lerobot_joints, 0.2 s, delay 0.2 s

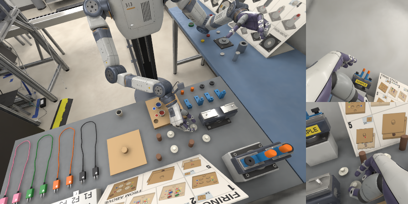R joints 43 3 -47 72 1 -50 100, 721 67 38, 38 66 -65, 86 -50 0, 15, tips 15 26 124, 15 69 125, 7 43 74, -10 40 66, -21 39 59. L joints -3 40 28 124 75 -35 43, 524 343 303, 61 -77 -19, -75 -50 -44, 96, tips 15 12 123, 21 -106 124, 4 -106 125, -13 -107 122, -28 -104 102. Torso joints 693. Base. Camera 939 -105 665, -54 4 -84, 27 95 -13
{"right_j1.pos": 43.4, "right_j2.pos": 3.2, "right_j3.pos": -46.7, "right_j4.pos": 72.2, "right_j5.pos": 0.7, "right_j6.pos": -50.3, "right_j7.pos": 100.2, "right_grip.pos": 16, "right_thumb_x.pos": 15.2, "right_thumb_y.pos": 25.7, "right_thumb_z.pos": 124.4, "right_index_x.pos": 15.1, "right_index_y.pos": 68.7, "right_index_z.pos": 125.3, "right_middle_x.pos": 6.6, "right_middle_y.pos": 43.4, "right_middle_z.pos": 74.2, "right_ring_x.pos": -10.3, "right_ring_y.pos": 40.2, "right_ring_z.pos": 66.0, "right_little_x.pos": -21.2, "right_little_y.pos": 39.2, "right_little_z.pos": 59.3, "left_j1.pos": -3.2, "left_j2.pos": 39.7, "left_j3.pos": 28.0, "left_j4.pos": 124.0, "left_j5.pos": 74.6, "left_j6.pos": -35.5, "left_j7.pos": 43.4, "left_grip.pos": 100, "left_thumb_x.pos": 15.0, "left_thumb_y.pos": 12.0, "left_thumb_z.pos": 123.1, "left_index_x.pos": 21.1, "left_index_y.pos": -105.6, "left_index_z.pos": 124.2, "left_middle_x.pos": 4.0, "left_middle_y.pos": -106.2, "left_middle_z.pos": 125.3, "left_ring_x.pos": -12.6, "left_ring_y.pos": -106.9, "left_ring_z.pos": 121.5, "left_little_x.pos": -28.1, "left_little_y.pos": -104.4, "left_little_z.pos": 102.2, "t1.pos": 693.2, "forward.pos": 0.0, "left.pos": 0.0, "turn_left.pos": 0.0}

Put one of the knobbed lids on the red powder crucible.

{"right_j1.pos": 42.6, "right_j2.pos": 2.4, "right_j3.pos": -46.8, "right_j4.pos": 69.9, "right_j5.pos": -0.6, "right_j6.pos": -48.1, "right_j7.pos": 100.7, "right_grip.pos": 14, "right_thumb_x.pos": 15.3, "right_thumb_y.pos": 27.6, "right_thumb_z.pos": 123.6, "right_index_x.pos": 15.1, "right_index_y.pos": 65.8, "right_index_z.pos": 124.8, "right_middle_x.pos": 6.6, "right_middle_y.pos": 43.5, "right_middle_z.pos": 74.4, "right_ring_x.pos": -10.4, "right_ring_y.pos": 40.4, "right_ring_z.pos": 66.0, "right_little_x.pos": -20.8, "right_little_y.pos": 39.1, "right_little_z.pos": 59.1, "left_j1.pos": -3.2, "left_j2.pos": 39.7, "left_j3.pos": 28.0, "left_j4.pos": 124.0, "left_j5.pos": 74.7, "left_j6.pos": -35.5, "left_j7.pos": 43.3, "left_grip.pos": 100, "left_thumb_x.pos": 15.0, "left_thumb_y.pos": 12.0, "left_thumb_z.pos": 123.1, "left_index_x.pos": 21.1, "left_index_y.pos": -105.6, "left_index_z.pos": 124.2, "left_middle_x.pos": 4.0, "left_middle_y.pos": -106.2, "left_middle_z.pos": 125.3, "left_ring_x.pos": -12.6, "left_ring_y.pos": -106.9, "left_ring_z.pos": 121.5, "left_little_x.pos": -28.2, "left_little_y.pos": -104.4, "left_little_z.pos": 102.2, "t1.pos": 693.3, "forward.pos": -0.2, "left.pos": 0.0, "turn_left.pos": 0.0}
